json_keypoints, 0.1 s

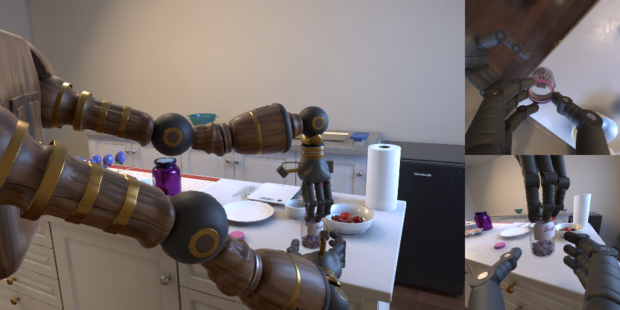R 718 88 105, 41 91 2, 91 -41 1, 70, tips 0 -44 145, 23 43 147, 0 43 147, -23 43 147. L 745 145 164, 0 -5 -100, 11 99 -5, 34, tips 0 22 144, 23 -22 146, 0 -29 147, -23 -12 143. Camera 285 -648 540, 29 93 -24, 95 -31 -3
{"right": {"points": [669.5, -21.4, 102.7, 677.2, 106.4, 104.7, 759.1, 70.1, 105.2], "thumb": [0.0, -44.3, 145.2], "index": [23.0, 42.9, 146.5], "middle": [0.0, 42.9, 146.5], "ring": [-23.0, 42.9, 146.5]}, "left": {"points": [745.0, 151.0, 284.2, 747.6, 172.1, 163.1, 741.8, 118.6, 165.6], "thumb": [0.0, 22.3, 143.8], "index": [23.0, -21.6, 146.2], "middle": [0.0, -29.3, 147.1], "ring": [-23.0, -12.1, 143.4]}}

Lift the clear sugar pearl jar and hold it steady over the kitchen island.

{"right": {"points": [669.4, -21.5, 102.7, 676.9, 106.5, 104.7, 759.4, 69.8, 105.2], "thumb": [0.0, -45.1, 145.1], "index": [23.0, 43.6, 146.5], "middle": [0.0, 43.6, 146.5], "ring": [-23.0, 43.6, 146.5]}, "left": {"points": [744.4, 148.2, 284.6, 746.2, 162.0, 163.8, 742.0, 123.1, 165.6], "thumb": [0.0, -0.6, 134.7], "index": [23.0, -8.4, 142.0], "middle": [0.0, -6.6, 140.7], "ring": [-23.0, -10.2, 143.0]}}
